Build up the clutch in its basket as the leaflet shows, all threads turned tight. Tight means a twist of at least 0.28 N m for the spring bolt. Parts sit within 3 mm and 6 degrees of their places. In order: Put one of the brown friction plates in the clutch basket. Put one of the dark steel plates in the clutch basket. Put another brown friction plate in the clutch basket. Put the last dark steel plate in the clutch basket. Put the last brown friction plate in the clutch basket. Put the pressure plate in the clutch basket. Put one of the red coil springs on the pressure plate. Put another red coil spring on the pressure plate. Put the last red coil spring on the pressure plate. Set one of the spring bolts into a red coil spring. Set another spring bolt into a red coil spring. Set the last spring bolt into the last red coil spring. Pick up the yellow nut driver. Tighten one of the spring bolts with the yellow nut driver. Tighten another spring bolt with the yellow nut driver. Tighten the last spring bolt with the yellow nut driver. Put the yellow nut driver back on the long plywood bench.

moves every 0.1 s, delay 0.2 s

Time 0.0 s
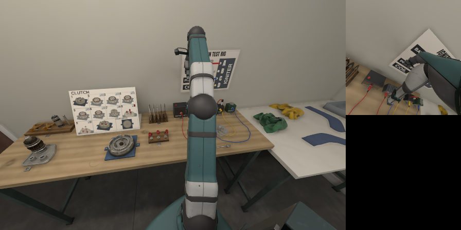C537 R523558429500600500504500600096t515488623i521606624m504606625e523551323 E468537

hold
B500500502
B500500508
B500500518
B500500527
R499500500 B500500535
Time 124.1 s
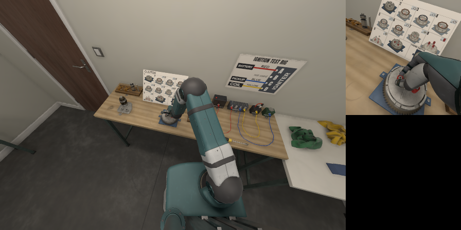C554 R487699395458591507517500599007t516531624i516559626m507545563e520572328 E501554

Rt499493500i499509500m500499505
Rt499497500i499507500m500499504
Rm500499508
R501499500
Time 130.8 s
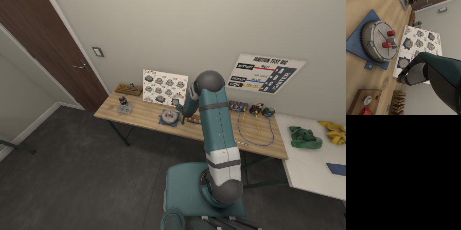C554 R523691399538583541427499569000t515540625i516552626m506544574e532564326 E501554

R516500495497520518500t500486500i499516500
R517500495497522519500i499512498
R518500495498522520500t500496500i500506499
R519500494498522520500
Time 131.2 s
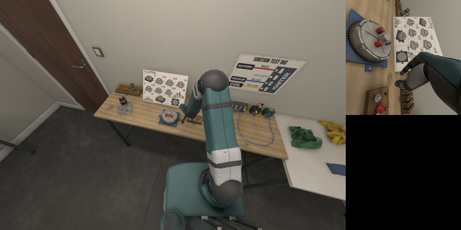C554 R528691396526592529451487586015t515525625i515567626m506544574e536563326 E501554

R519501494498522519500
R519501494499522519500
R519501494499522519500
R519501494499522519500
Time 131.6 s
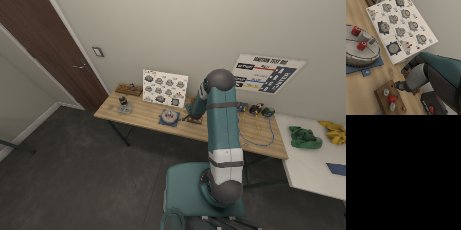C554 R535691393505598521487480597017t515524625i515569625m506544574e541562326 E501554

R519502493500522520500
R519502493500522520500
R519502493500522519500
R519502492501522519500
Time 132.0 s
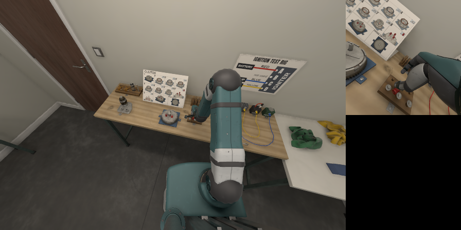C554 R542692391483596522525482595017t515524625i515569625m506544574e546563327 E501554

R519502492502522520500
R519506492501522519500
R518510492501521519500
R513512495502515513500
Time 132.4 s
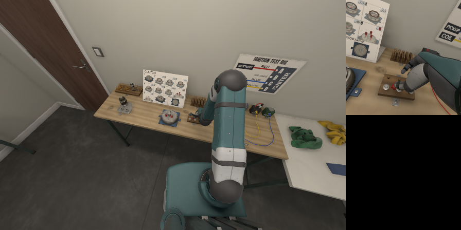C554 R549693388465588532558493581017t515524625i515569625m506544574e551564328 E501554

R506513497501506505500
R502510499500501501500
R501505500
hold
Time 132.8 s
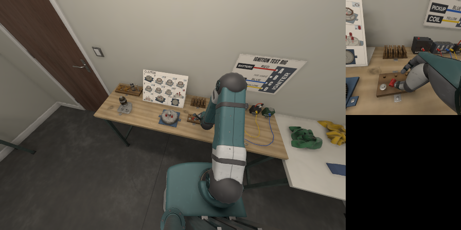C554 R552698386460583539569500572017t515524625i515569625m506544574e554569330 E501554

hold
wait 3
R498506502t500497500i500502500
R495511505500499500500
R492515507500498500500
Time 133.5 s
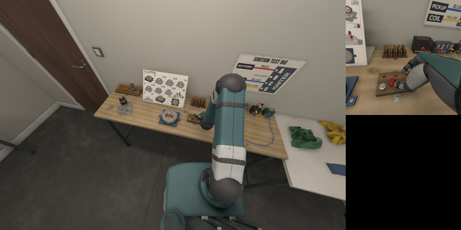C554 R552698387460583539569500572017t515524625i515570625m506544574e554570331 E501554

R492515507500498500500
R493513505500498500500
R495510504
R496508504
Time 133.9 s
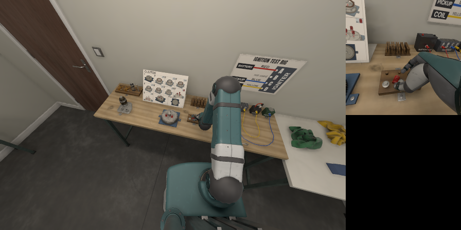C554 R549705389459583537567500574021t515522625i515571625m506544574e552576334 E501554

R496508503500499500500
hold
hold
R500500500
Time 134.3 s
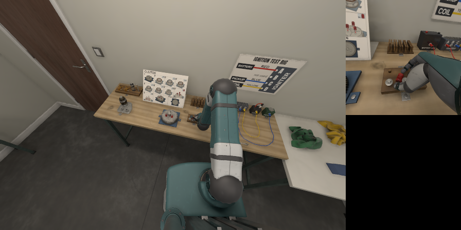C554 R547708391458583537566500575021t515522625i515571625m506544574e551579336 E501554

hold
Rt500507500i499495500
hold
Rt500507500i500495500
Rt500506500i500494500
